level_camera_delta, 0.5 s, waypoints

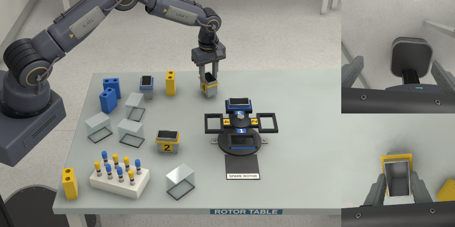R 87 937 1334, 0 100 0, -91 0 -40, 37. L -625 653 1615, 0 100 0, 89 0 -46, 110. Base. Camera 1015, -3 64 77, 100 5 0

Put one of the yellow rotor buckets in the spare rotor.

R499406332500535501489 L500500500500500500500 B500500500
